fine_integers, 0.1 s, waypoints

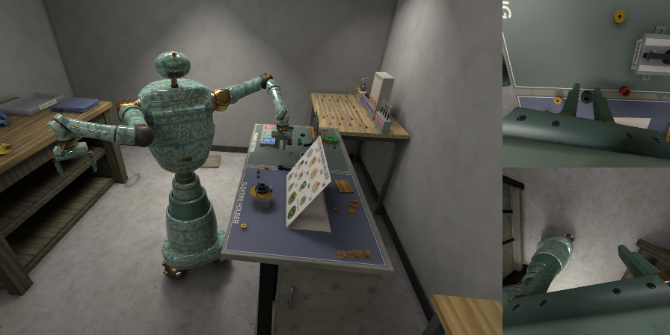R 320 -477 224, 0 0 -100, 0 -100 0, 110. L 252 539 111, -7 6 -100, 64 77 0, 24. Base. Camera 1501 -202 849, -78 34 -52, 40 92 1
32037,-47677,22387,31414,-2,-11,11000,25194,53867,11057,-10405,-28673,-499,2382,0,0,0

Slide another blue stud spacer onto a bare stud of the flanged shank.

32027,-47663,22394,31412,-3,-13,11000,18258,58715,10312,-6106,-30096,-184,2382,-56,-53,-3
